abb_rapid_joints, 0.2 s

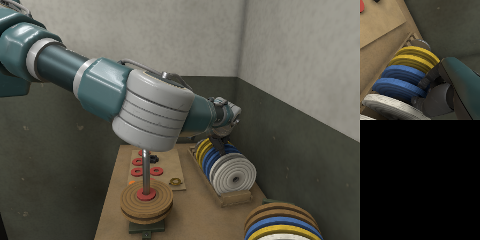R joints 64 53 -84 84 95 -34 -62, 617 -194 143, 37 -10 -92, 26 97 0, 0, tips 15 36 124, 16 57 125, 6 44 71, -10 40 63, -21 39 57. Torso joints 776. Base. Camera 135 -718 527, 48 80 -36, 86 -50 4
MoveAbsJ [64.5,53.1,-84.1,84.4,94.6,-34.0,-62.2], vmax, fine, tool0;
g_MoveTo 0.0;
Set_thumb [15.1,36.4,124.2];
Set_index [15.9,57.1,125.4];
Set_middle [6.3,43.7,71.1];
Set_ring [-10.0,40.5,62.7];
Set_little [-21.1,39.0,56.7];
Set_torso [775.8];
Set_base [0.0,0.0,0.0];

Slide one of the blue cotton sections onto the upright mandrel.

MoveAbsJ [64.9,53.3,-84.1,85.0,94.3,-34.4,-61.5], vmax, fine, tool0;
Set_thumb [17.9,62.0,112.8];
Set_index [20.9,32.9,113.9];
Set_middle [6.3,43.7,68.9];
Set_ring [-10.1,40.5,60.5];
Set_little [-20.2,40.0,54.7];
